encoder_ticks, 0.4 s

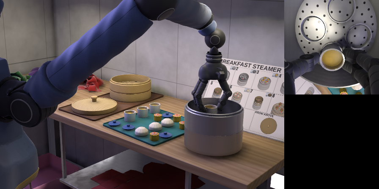R joints 7 130 -17 104 -71 37 -21, 488 -759 964, -1 0 -100, -54 84 1, 46, tips 0 -36 177, 15 33 179, -15 33 178. Torso joints 435. Base. Camera -1017 -1061 1455, 89 35 -28, 37 -93 0
2128,3532,1852,3234,1235,2466,1810,46,0,-36,177,15,33,179,-15,33,178,435,0,0,2048

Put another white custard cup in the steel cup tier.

2121,3570,1877,3221,1219,2519,1752,53,0,-38,177,15,38,179,-15,37,178,435,0,0,2048
